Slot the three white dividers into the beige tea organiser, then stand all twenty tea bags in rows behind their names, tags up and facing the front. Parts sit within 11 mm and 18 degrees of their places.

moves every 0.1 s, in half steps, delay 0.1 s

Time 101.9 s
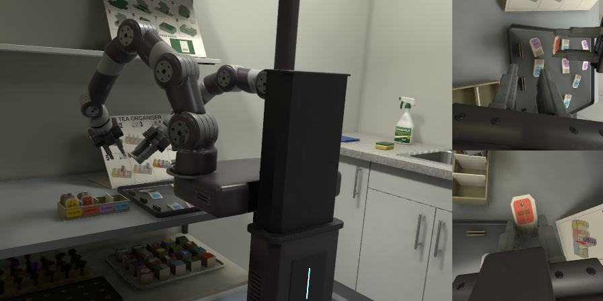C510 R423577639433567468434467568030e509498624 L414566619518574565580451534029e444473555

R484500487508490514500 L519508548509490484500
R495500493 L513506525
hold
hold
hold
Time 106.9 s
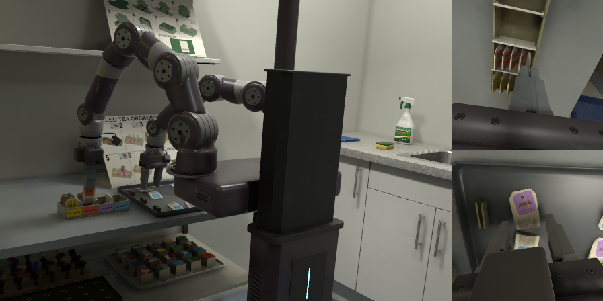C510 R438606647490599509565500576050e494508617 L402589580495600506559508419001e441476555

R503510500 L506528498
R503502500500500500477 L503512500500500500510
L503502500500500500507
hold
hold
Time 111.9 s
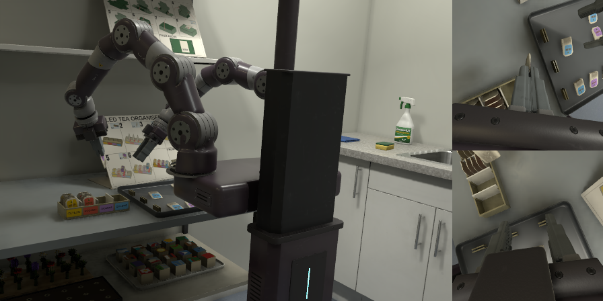C510 R431576635451581468465515593050e508491621 L403566607516588546598482502001e441472553

R606534548484570438500 L507514475476564529500
R605538546488572440500 L508516477478562528500
R600542545494576443500 L507520478478562528500
R596544540500578444500 L507522478479562529500
R587548534507576447500 L506528481481560525500
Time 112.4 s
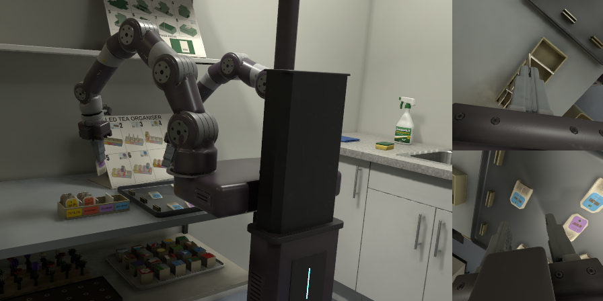C510 R458585647480595477539529587050e512488625 L404570601509598520586503450001e444472557

R577550529511570453500 L506534484483552524500
R555546520512554465500 L504538488487536516500
R537538511508534477500 L504534492494520509500
R518522505506516488500 L504520495498508504500
hold
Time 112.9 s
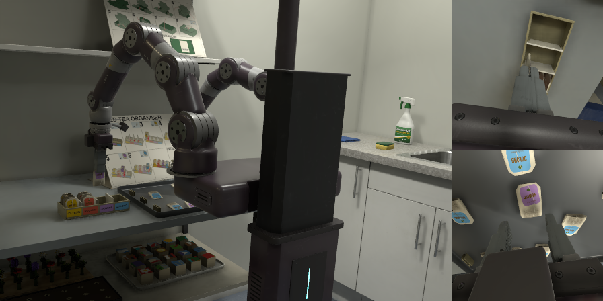C510 R474597653506599487584502554050e510492628 L405579598496600507559508420001e446474561

hold
hold
hold
hold
R503510498 L501510502
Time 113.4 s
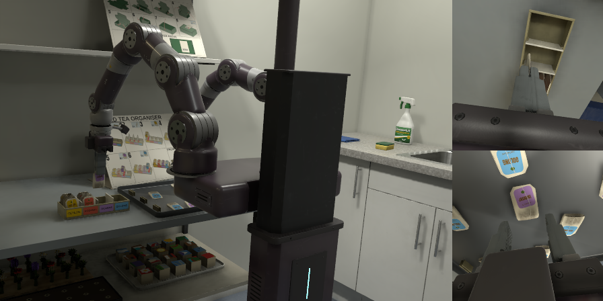C510 R475598653507599488585500552050e510493627 L405580597496600507559508419001e446474561

R503524498 L503526500
R504540495 L503544500
R504548495 L501556502498500501500
R504540495 L501558502
R504526495 L503550500
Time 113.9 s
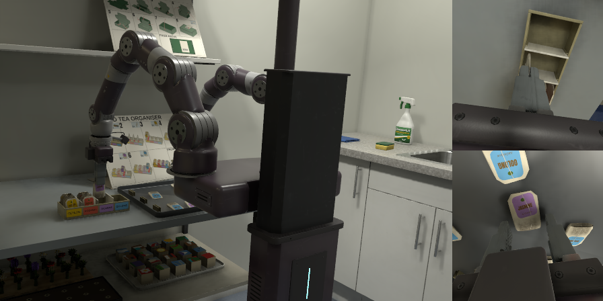C510 R475607652508599488585500552050e508498629 L405590598496600506559507419001e442479565

R503510498 L502532499
R503502498500500500477 L502516499501500502510
L502504499501500502507
hold
hold
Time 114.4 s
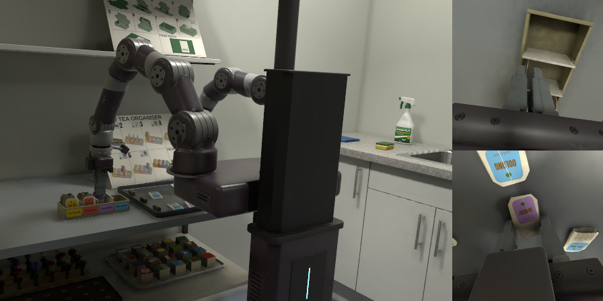C510 R476609652508599488585500552033e507500629 L404597598495600506559508419007e440484567

R502496499
R500478497498498501500 L502496499
R497458495496492505500 L502488499
R482444488490470517500 L503462500500496497500
R466438480483450531500 L506438501503488493500
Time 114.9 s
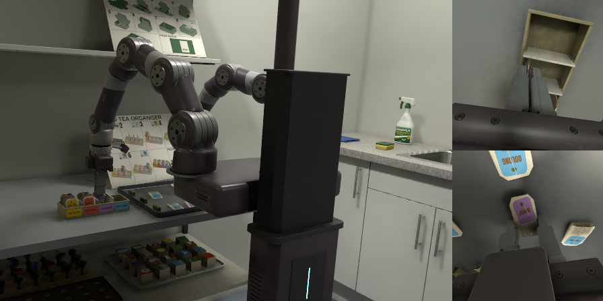C510 R475605652506599487584502554030e508497629 L404596598495600506559508419007e440484567

R452438473483434541500 L511436505507468485500
R442442470486426549500 L515446507513450476521
R432448465492424555500 L519454513515436470500
R428452463499424557500 L521458517519430467500
R424454461506426561500 L525458522519428465500
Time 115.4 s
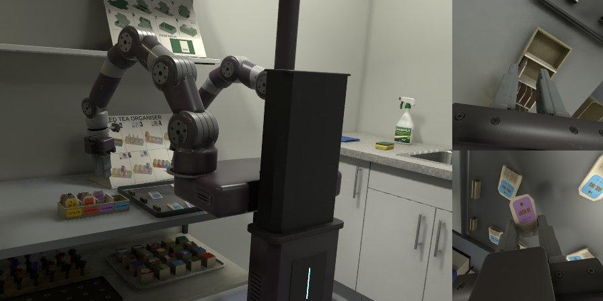C510 R459590644479593471527534590030e512490627 L407581600509598516586501449028e442476561

R424458461512430562500 L526456523519428465500
R424462461520434564500 L528456527521428463500
R425468462526436565500 L528458529521428463500
R429472464531438566500 L530464533521430461500
R433478467536442565500 L528468537522432458500
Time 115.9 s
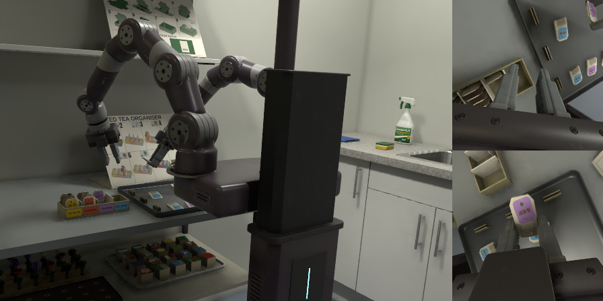C510 R439580635451580464455512588030e511490623 L414571607520588543596474508028e444472555

R439486469537450560500 L529476541523436457500
R447494473535460554500 L528486544522444458500
R465500481524474537500 L527502545515464470500
R480502489513488518500 L524512542509482481500
R492502496 L517510525
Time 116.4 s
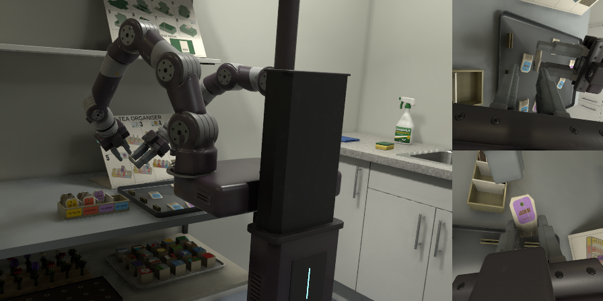C510 R425579628434565463431465563030e509497620 L421568617523572565571442540028e445472554

L509502509
R503498498498500501500 L504498499502500499500
hold
hold
L501500509502498503500
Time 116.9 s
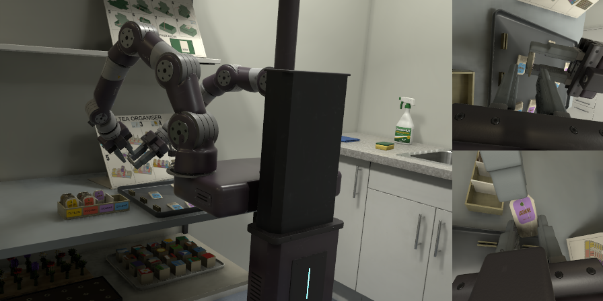C510 R425579628433564463431464563030e508498620 L422569619524571567568439541028e444474556

L503504518503498505500
L505506521505498507500
L505506518503498505472
L504502509
L504500502
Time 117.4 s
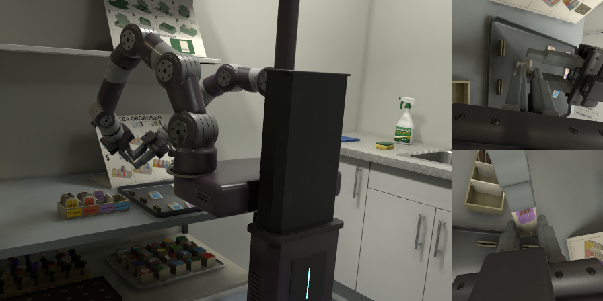C510 R425579628433564463431464563030e508498620 L422570624520570569570441540003e445475558

hold
R500496497500500500518
hold
R502498499
hold
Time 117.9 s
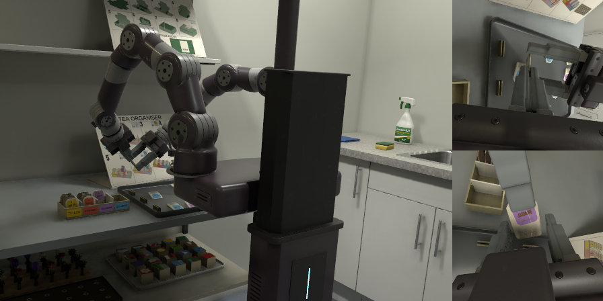C510 R425579628433565463431464563050e508498620 L423571624520570569570441540001e445475558

R506496501 L500496497
R514490502499502498500 L500490490501502502500
R525484507497506492500 L496484481499506506500
R543482509488518476500 L493480469493518515500
R557484509481530459500 L491482462487532524500
R566494503475544444500 L487488460484546533500
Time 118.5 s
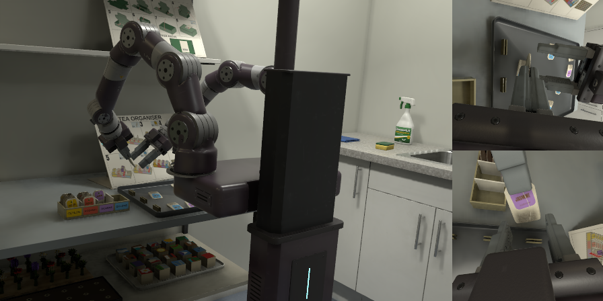C510 R429577629436568464432472568050e511493620 L421568620520572567575445537001e445473556

R571504497474554435500 L485496461482556537500
R576510491477560433500 L484500463480560538500
R581516487483564434500 L482504461479562537500
R583522483488570438500 L482506461479564537500
R585526482493576441500 L481508459479564537500
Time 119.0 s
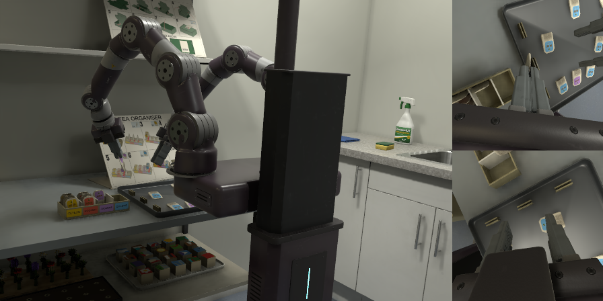C510 R448578628463589473471517594050e514481615 L417567610522587544597476500001e446470555

R586530479498578448500 L480510461481564535500
R584534480505582455500 L479514463480564534500
R579538481510586461500 L480518468480566534500
R572540481511586468500 L479520471481564533500
R560544485511584478500 L482528471482558530500
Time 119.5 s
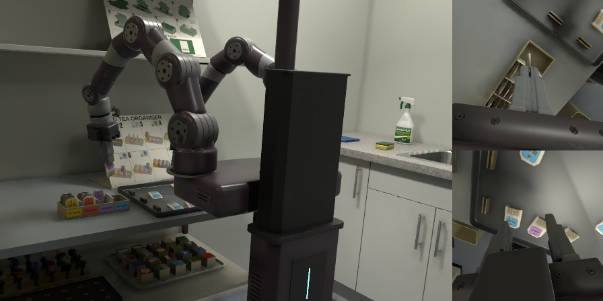C510 R469586623490599488548515586050e515476609 L411571601511598519585501448001e447470557

R547546487511578485500 L484534474484550526500
R532540490509556491500 L487534482489534520500
R520530493507532495500 L493528490495518511500
R510516498503514498500 L499518496
L502506496498502501500
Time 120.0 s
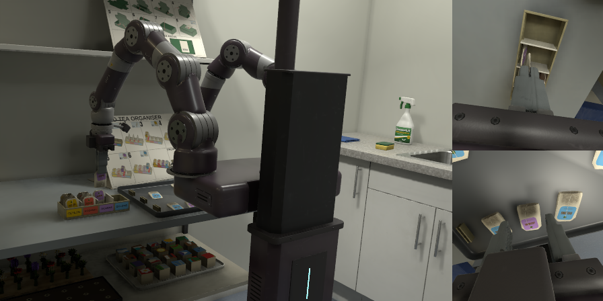C510 R479597620500600500588500547050e511479606 L406579595496600507559508420001e447473560

hold
hold
hold
hold
L503496500
hold
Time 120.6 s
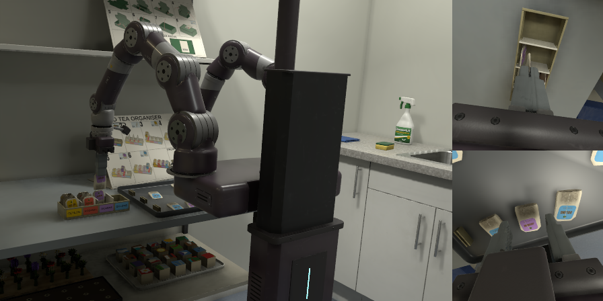C510 R479597620500600500589500545050e511479606 L406580595496600506559508419001e446473560

hold
hold
R502510499 L504510499
R502524499 L504524499
R502540499 L504544499501498502500
R503550500500498503500 L503556500
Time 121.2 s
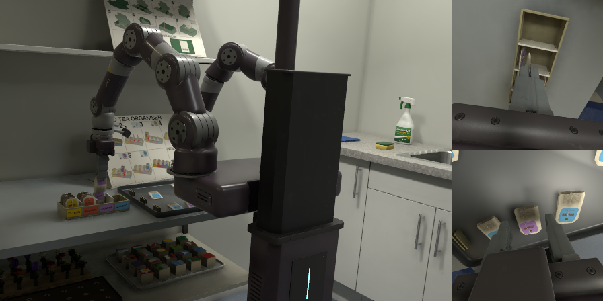C510 R479601620500600500589500545050e510481606 L407584595496600507559508419001e446474561

R503546500 L503558498
R503532500 L503548498
R503514498 L502530499
R503504498500500500478 L503514500500500500510
L503502500500500500507
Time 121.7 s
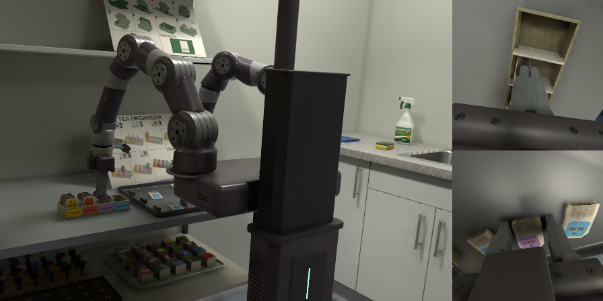C510 R479610620500600500589500546050e505488609 L407596595495600507559508420002e441482565

hold
L502498499
R502496499
R500478500500502500500 L502496499
R496456498498506501500 L504488499
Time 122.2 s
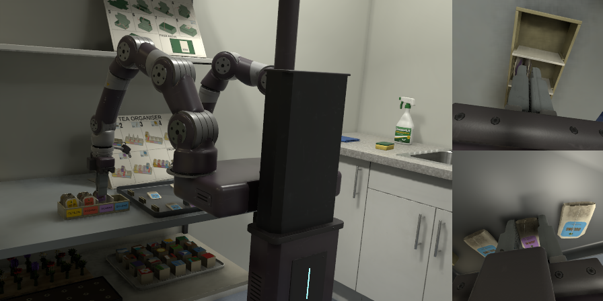C510 R480609619500600500589500546030e505488608 L407596595496600507559508420006e440482565

R485438496488520501500 L504460499502496499500
R471430493477538502500 L507432500503486493523
R454432490467548506500 L516428501506460481500
R442438490462554509500 L527440503511436470500
R432442489461554515500 L535448505512422462500
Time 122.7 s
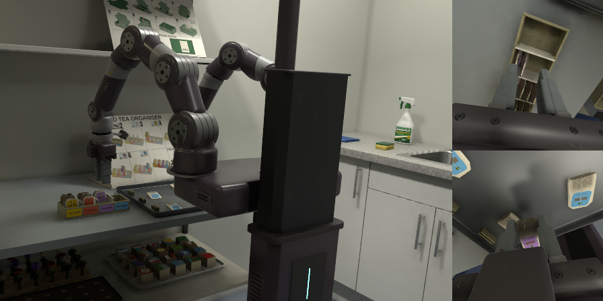C510 R472594618495599484598508518030e511480609 L409584595503599510574505433029e444476561

R426446488461554520500 L543450506513418459500
R424452489460554523500 L547450508515416458500
R424458489461554525500 L552450512516416457500
R427466490462552526500 L552454515516418457500
R432472489461550528500 L553458519516418457500
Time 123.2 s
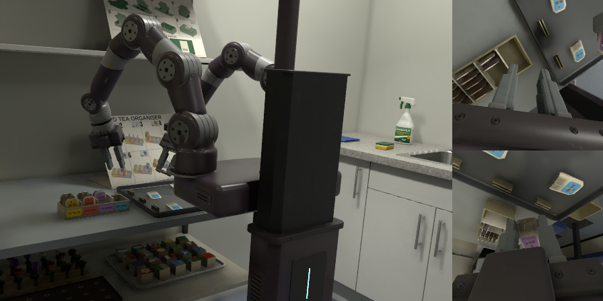C510 R452582616464585462591523465030e513480614 L420572597523592532597476499029e447470553

R439482489462546529500 L553468524516420452500
R446492489467540526500 L553478527517426451500
R463500492478526518500 L546496531512450462500
R479502495 L540512533507476475500
L526512523504492488500
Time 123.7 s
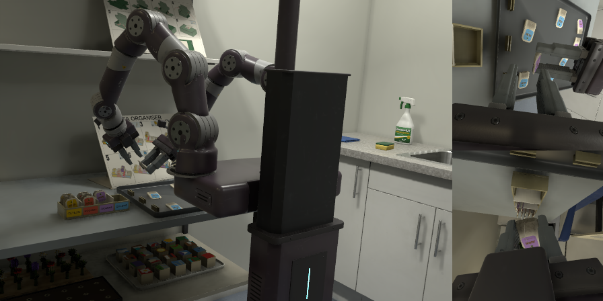C510 R439579613437565458570525433030e511486615 L433567603529577557568442544029e451467549

L511504509
hold
R503498498
hold
hold
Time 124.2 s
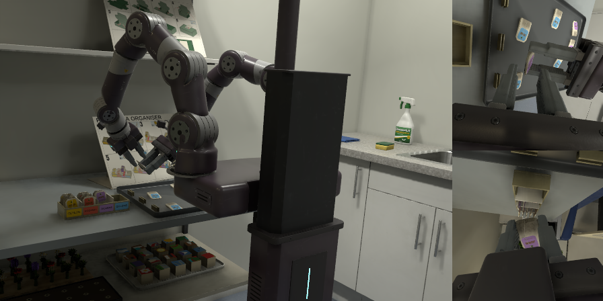C510 R438579613436565459569525433030e511486615 L435569605530575558565439545029e450468551

L503502508504500502500
Re502500499 L503508515e489504512
L505510518504502502500
L504510517502502503470
L504506509502500503500
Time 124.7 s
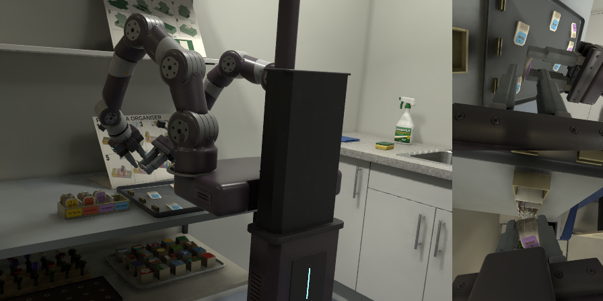C510 R438579613436565459569525433030e511486615 L435570608530575560566439543029e448469553

hold
hold
R500496497498500501518
hold
hold
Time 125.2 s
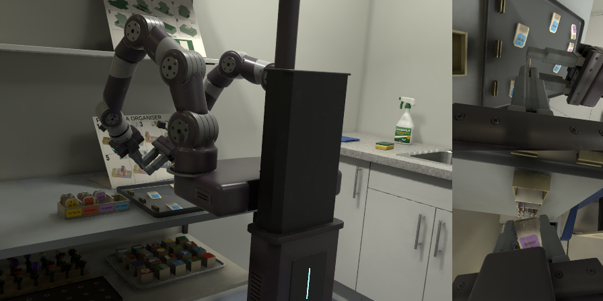C510 R438580613436565459569525432035e511487615 L435571609529574560567439543001e448470553

hold
hold
hold
R504496499 L502498499
R513490508503500500500 L497490492500502503500
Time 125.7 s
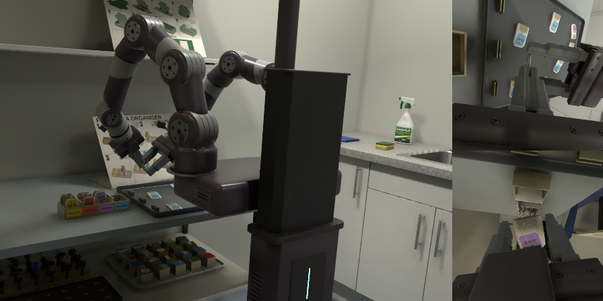C510 R438580613436565458569525432050e511487615 L435571609529574560567439543001e448470553

R525484519507496500500 L491482484499508506500
R549482539522484497500 L484478474497524517500
R570484561537468494500 L478480469493540529500
R587496583551456489500 L473486468489556537500
R598508598557448484500 L468494471485568542500
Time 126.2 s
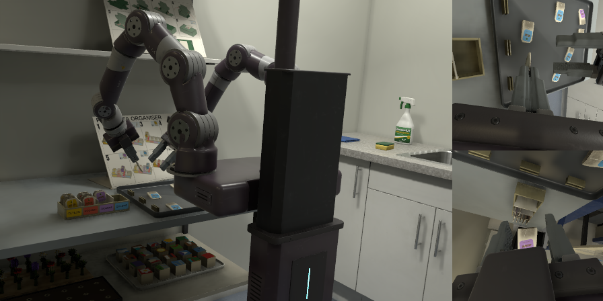C510 R449576623444574462579534449050e517481617 L431567604529580552583452529001e450467551

R602518607556448483500 L462502473487574544500
R604524613551450482500 L459506473487574544500
R602530614548454481500 L459510473485574542500
R602534614547454480500 L458514475485576542500
R601540613546452478500 L458518475484576540500
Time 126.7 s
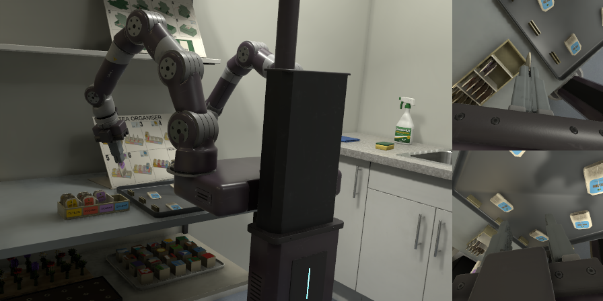C510 R476582650469593481595532505050e525478624 L420569597521595525595487471001e449467553

R595546612546448478500 L458522478484574540500
R584552602543446477500 L462530480485568538500
R571554587539448480500 L467538484487560531500
R547546560529462485500 L476538490490540521500
R526534533518478490500 L485530493495520513500
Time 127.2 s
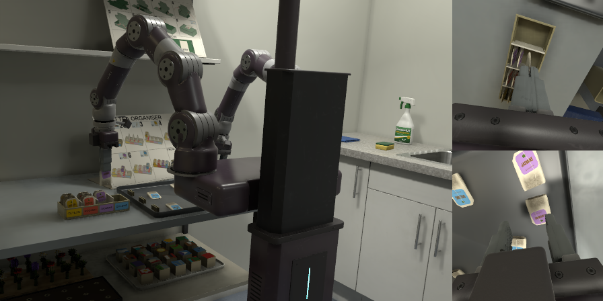C510 R496594674488599504586509551050e529484633 L411576593501600508566506425001e449469557

R512516514508490494500 L494518495
R505504504
L502498499
hold
hold
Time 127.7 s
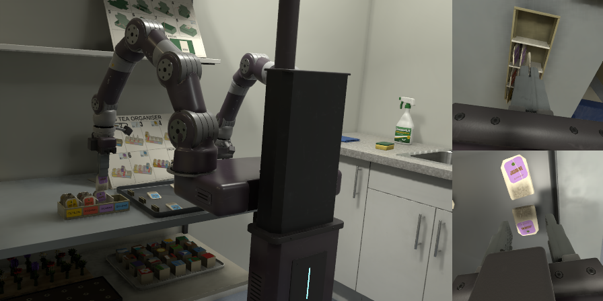C510 R499598678492599510580501560050e528487635 L409580592496600506559508420001e447471559

hold
hold
R499498498
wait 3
R500510497 L502510499
R498522497503500500500 L500524497
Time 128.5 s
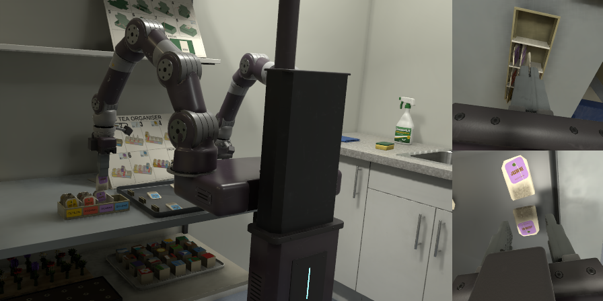C510 R499598678492599510580501560050e528487635 L409580592496600506559508420001e447471559

R494538499 L500544497
R494548499 L500558497
R496542501 L502558499
R498526501 L502548499501502502500
R500510500 L503530498
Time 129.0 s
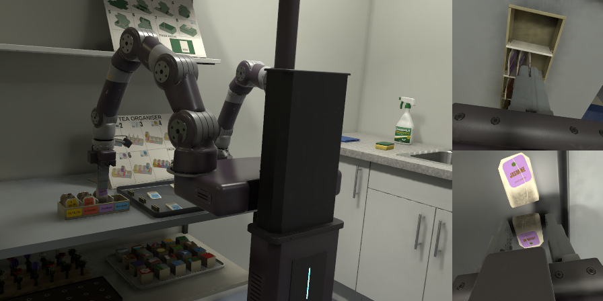C510 R498608678492599511580500560050e525494638 L408592592496600506559507420001e442478563

R500502497501500502478 L502512496501500502510
L503502498500500500507
R502500499500500500500 L502500499500500500500
hold
R502496499
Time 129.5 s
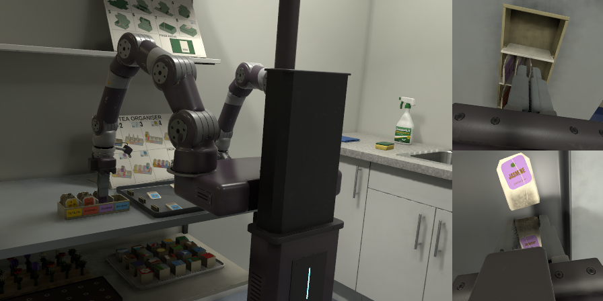C510 R498609678491599512580500560032e525495639 L408596592495600506558508419006e441481564

R498478497 L502494499
R493456493497506502500 L502486499
R477438477487524509500 L504462499502494499500
R458428461475542517500 L507438503504486495521
R435428445466554521500 L514430512509464484500
